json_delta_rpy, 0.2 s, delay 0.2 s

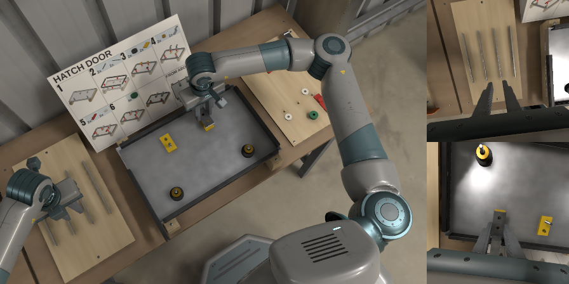R 607 -102 80, 0 0 -100, 1 100 0, 31. L 518 371 136, 0 0 -100, 0 -100 0, 26. Base. Camera 139 155 1169, 31 -20 -93, -53 -85 0

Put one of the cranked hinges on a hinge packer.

{"right": {"position": {"x": -0.3, "y": -0.9, "z": -5.1}, "grip": 0.17}}
